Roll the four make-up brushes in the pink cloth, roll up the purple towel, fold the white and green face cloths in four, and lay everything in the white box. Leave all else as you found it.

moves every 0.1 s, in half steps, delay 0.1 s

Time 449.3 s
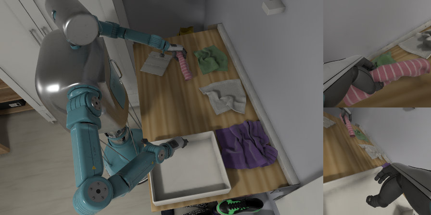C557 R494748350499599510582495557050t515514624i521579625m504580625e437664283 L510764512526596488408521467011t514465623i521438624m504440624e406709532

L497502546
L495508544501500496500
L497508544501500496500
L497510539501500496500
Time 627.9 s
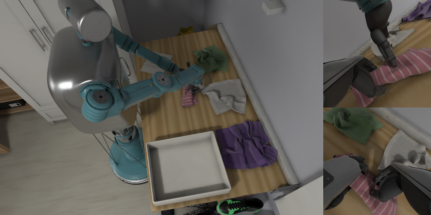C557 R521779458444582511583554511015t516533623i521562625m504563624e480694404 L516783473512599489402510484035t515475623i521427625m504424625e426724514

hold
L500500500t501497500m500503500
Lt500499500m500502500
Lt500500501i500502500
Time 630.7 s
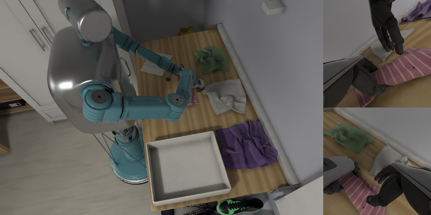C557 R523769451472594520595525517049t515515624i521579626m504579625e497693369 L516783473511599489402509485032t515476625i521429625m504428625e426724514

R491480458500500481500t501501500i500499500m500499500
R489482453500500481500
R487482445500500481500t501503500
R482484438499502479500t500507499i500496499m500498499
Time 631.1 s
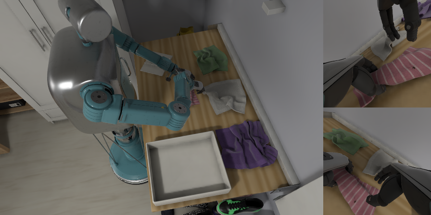C557 R522765443484597520598513516048t515515624i521578626m504578625e498693358 L516783473511599489402509485032t515476625i521429625m504428625e426724514

R479484431498502477500t500501500i500499500m500499500
R477486425498500475500t500505500i500495500m500497500
R479488431498500477500t500500501i500499500m500499500
R482492445498500484500t500503500i500498500
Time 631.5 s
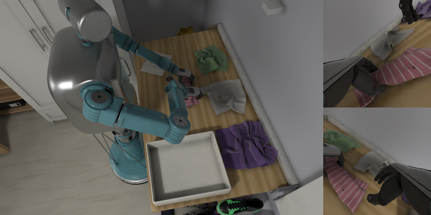C557 R519762428501598519599496516041t515520624i521575625m504576625e496694343 L516783473511599489402509485032t515476625i521429625m504428625e426724514

R490496465499500490500t500499500m500498500e494496470
R495498485
R499500496499500498500
hold
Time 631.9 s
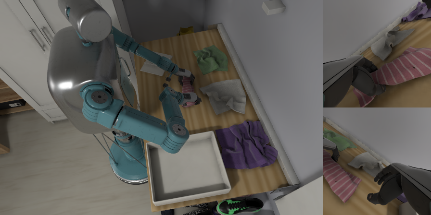C557 R517761422507598519598490516040t515520624i521574625m504574625e495693339 L516783473511599489402509485032t515476625i521429625m504428625e426723514

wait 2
Lt501500500
Lt501502500i500499500
Lt500503500i500498500m500499500
hold
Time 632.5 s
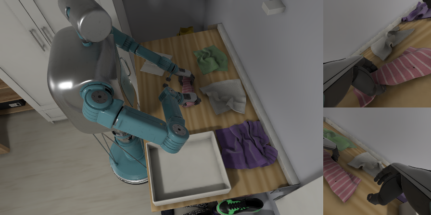C557 R517761422507598519598490516040t515519624i521574625m504574625e495693339 L516783473511599489402509485035t515478625i521428625m504427625e426723514

hold
Lt500498500i500502500m500503500
Lt500495499m500501500
Lt501491498i500504499m500502499
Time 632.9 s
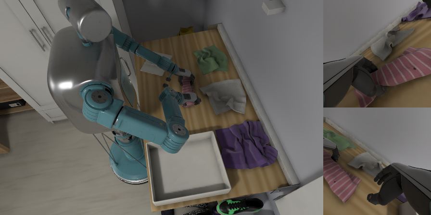C557 R517761422507598519598490516040t515519624i521574625m504574625e495693339 L516783473511599489402509485034t515477625i521429625m504428625e426723514

Lt501488498i500506499m500503499
hold
hold
Lt501492498i499505499m500503499
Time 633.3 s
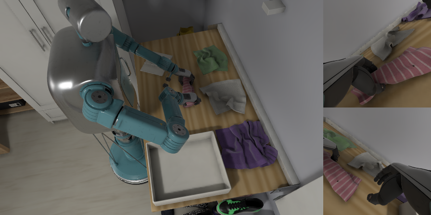C557 R517761422507598519598490516040t515519624i521574625m504574625e495693339 L516783473511599489402509485027t515472624i521431625m504429625e426723514

hold
Lm500504500
hold
Lt500497500i500503500m500502500
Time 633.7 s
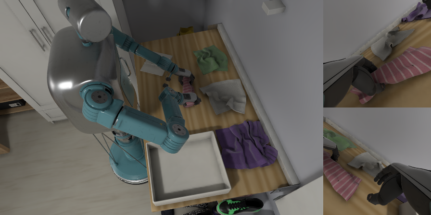C557 R517761422507598519598490516040t515519624i521574625m504574625e495693339 L516783473511599489402509485026t515471624i521431625m504430625e426723514

hold
Lt500496499
Lt500494499i500504500m500503500
Lt501493498i500505499m500503499
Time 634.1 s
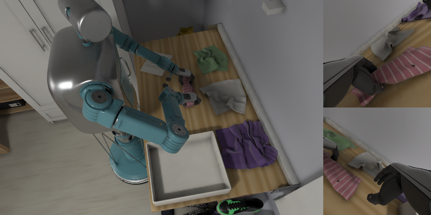C557 R517761422507598519598490516040t515519624i521574625m504574625e495693339 L516783473511599489402510485026t515472624i521431625m504430625e426723514

Lt501494499i500504499
Lm500503499
hold
hold
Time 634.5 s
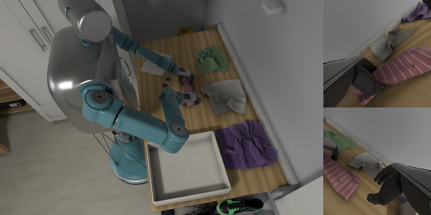C557 R517761422507598519598490516040t515519624i521574625m504574625e495693339 L516783473511599489402510485026t515472624i521432625m504430625e426723514

hold
hold
hold
hold
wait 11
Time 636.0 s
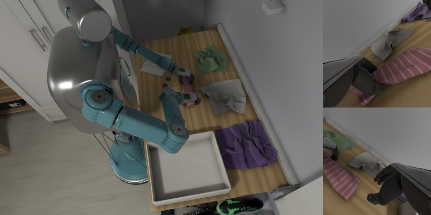C557 R517761422507598519598490516040t515519624i521574625m504574625e495693339 L516783473511599489402510485026t515472624i521432625m504430625e426723515

hold
hold
hold
hold
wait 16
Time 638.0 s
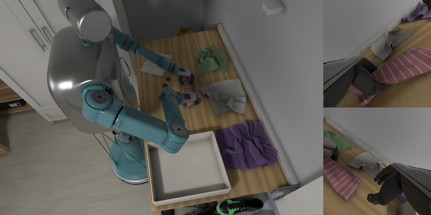C557 R517761422507598519598490516040t515519624i521574625m504574625e495693339 L516783473511599489402510485026t515472624i521432625m504430625e426723515

L500502500501500502500
L500502500499500504500
L500500500498500507500t500494499
L500498500499502509500
L500496500501502508500
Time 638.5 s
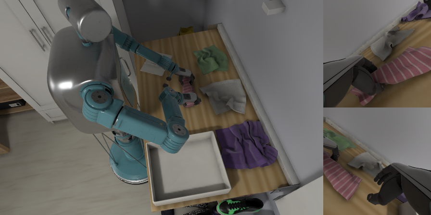C557 R517761422507598519598490516040t515519624i521574625m504574625e495693339 L516782473507599488401505485025t515471624i521432625m504431625e428723515

L502494499500500506500
L500494500499500504500
L500492500t500495499i500504500
L501492502t501494498i500504499m500502499
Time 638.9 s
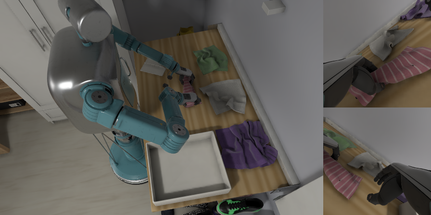C557 R517761422507598519598490516040t515519624i521574625m504574625e495693339 L516781473504599488401502486021t515469624i521433625m504432625e429722516

L501490504t501493498i500505499m500503500
L502490506t501493499i500505499m500503500
L502490506501498502500t500493499i500505499
L500488506t500492498i500506498m500503499
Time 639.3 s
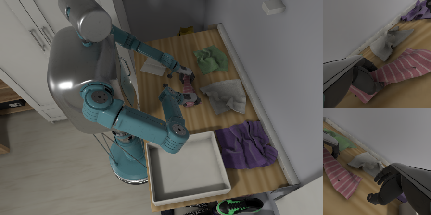C557 R517761422507598519598490516040t515519624i521574625m504574625e495693339 L516779474504599489401502485016t516466623i521435625m504434625e429721516

L500486506502498499500t501491497i500507498m500504499
L501486508i500507498
L500488506t501493498
L500488506
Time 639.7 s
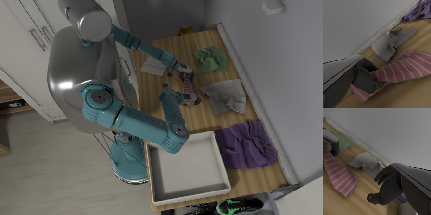C557 R517761422507598519598490516040t515519624i521574625m504574625e495693339 L516777476504599490401502484011t516463623i521437624m504436624e429720518

L500490506
L501494504501498502500
Lt501492498i499506499
L500500500500500500500m500503500
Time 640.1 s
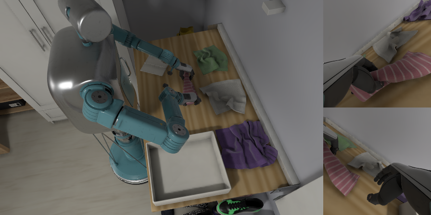C557 R517761422507598519598490516040t515519624i521574625m504574625e495693339 L516775476503599490401501483011t516463623i521437624m504436624e430720518

hold
Lt501491497i500507498
Li500508498m500504499
hold
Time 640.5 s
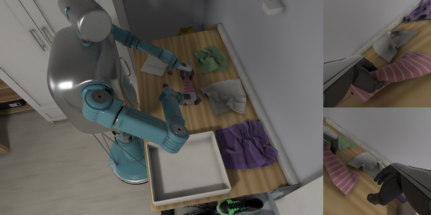C557 R517761422507598519598490516040t515519624i521574625m504574625e495693339 L516775477503599490401502484010t516463623i521438625m504437625e429720518

hold
hold
hold
L500500506
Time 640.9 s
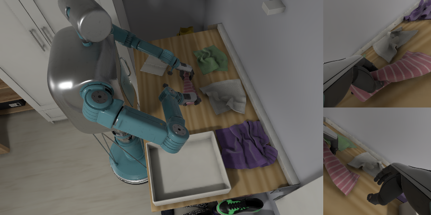C557 R517761422507598519598490516040t515519624i521574625m504574625e495693339 L516775477503599490401502484010t516463623i521438625m504438625e429720518

L499498515497498499500
L499496526496498499500
L496496531494498500500
L498494535496498499500
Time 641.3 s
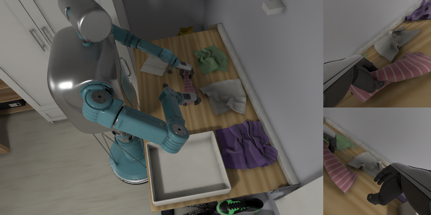C557 R517761422507598519598490516040t515519624i521574625m504574625e495693339 L516775481504599487402502483010t516463623i521438625m504438625e427718521

L496494537496498499500
L497496539495496498500
L497496539495496498500
L498496537496496499500
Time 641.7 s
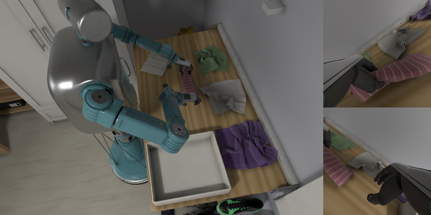C557 R517761422507598519598490516040t515519624i521574625m504574625e495693339 L515774488505599485402502480010t516463623i521438625m504438625e424716526

L499496539496498499500
L497498539496498499500
L496498542496496499500
L496498542496496499500e491478522
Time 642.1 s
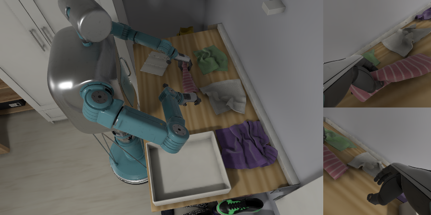C557 R517761422507598519598490516040t515519624i521574625m504574625e495693339 L514773497506598481402502478010t516463623i521438625m504438625e422712530

L497498544496496499500e492478524
L497498546497496499500e491480522
L497498544497496499500
L497496544497496499500
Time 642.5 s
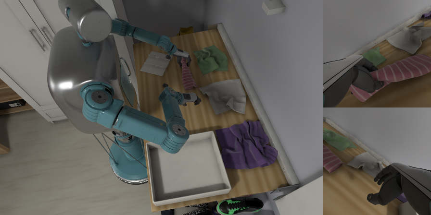C557 R517761422507598519598490516040t515519624i521574625m504574625e495694339 L514773505507598480403502476010t516463623i521438625m504438625e420708534

L497498544497496499500
L498498541497496499500
L500498540498496501500
L500500536
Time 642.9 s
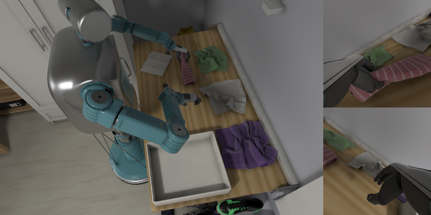C557 R517761422507598519598490516040t515519624i521574625m504574625e495694339 L513773514508597478404502473010t516463623i521438625m504438625e418705537

L499500534500498500500
L500502530500498500500
L500504530498498501500
L501506527
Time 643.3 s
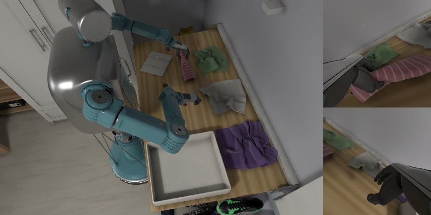C557 R517761422507598519598490516040t515519624i521574625m504574625e495694339 L513773520508597478404501471010t516463623i521438625m504438625e418703539

L503506527501498502500
L503506520t500490497
L502504512
L500504506498500501500
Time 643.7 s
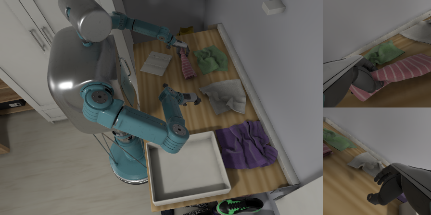C557 R517761422507598519598490516040t515519624i521574625m504574625e495694339 L514774525508597478405501470010t516463623i521438625m504438625e419702539

Lt501490497
hold
Lm500504499
Li500508498
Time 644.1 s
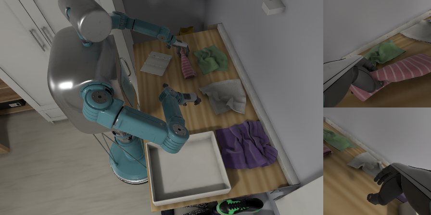C557 R517761422507598519598490516040t515519624i521574625m504574625e495694339 L514775526507597477404500470010t516463623i521438625m504438625e420702539

hold
hold
hold
Lt501489497i499508497
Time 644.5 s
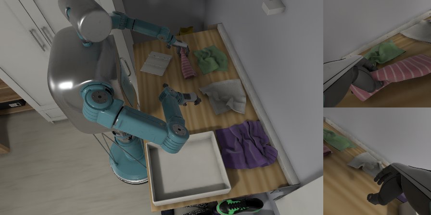C557 R517761422507598519598490516040t515519624i521574625m504574625e495694339 L514774526507597477404500470009t516463624i522438626m504438625e420702539

hold
hold
L503502501501500502500i500509497
L504504501
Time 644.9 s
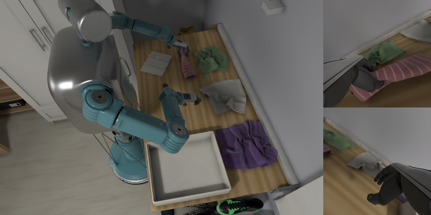C557 R517761422507598519598490516040t515519624i521574625m504574625e495694339 L514775526507597477404500470009t516463624i521438625m504438625e420702539

L509508501501502504500m500504498
L511510502502502506500
L512510504502502506500
L511508502502502506500m500504499
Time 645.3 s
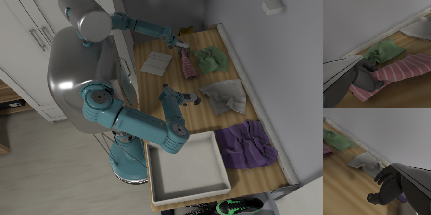C557 R517761422507598519598490516040t515519624i521574625m504574625e495694339 L516777526503597478404497471009t516463624i522438625m504439624e423703538

L512508504502500506500
L514508503502500506500
L514510503500502506500
L515508505500502506500
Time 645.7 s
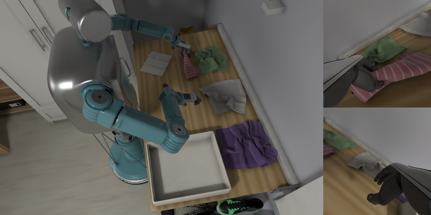C557 R517761422507598519598490516040t515519624i521574625m504574625e495694339 L518778527499598479404493472009t516463624i522438625m504439625e428704536

L512508504501502508500
L512508504501500510500t500488496
L514510503501500510500
L516512503500502511500
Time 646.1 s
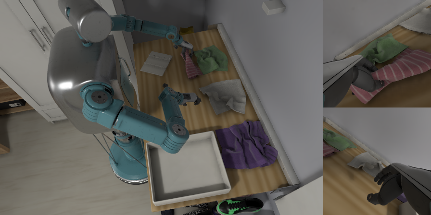C557 R517761422507598519598490516040t515519624i521574625m504574625e495694339 L521780528492598480405486473010t516464624i522439625m504439625e433704534

L517512505501502515500
L514510503501502515500t500489496i499507498
L511508502500502513500t500491497i499506499m501502500
L507508502500502511500t500491497
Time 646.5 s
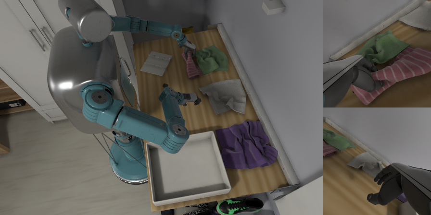C557 R517761422507598519598490516040t515519624i521574625m504574625e495694339 L524781529482596480406477474009t516464624i521440625m504440625e441704530

L504506501t501489496i500506498m500502499
Lt501488496i500507497m500503499
Lt501487496i500508497m500504499
hold
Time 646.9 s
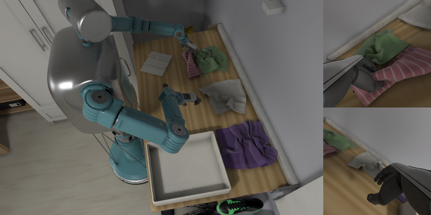C557 R517761422507598519598490516040t515519624i521574625m504574625e495694339 L524781529480596480406476475008t515464624i521441625m504441625e443704529

hold
Li499507498
hold
hold
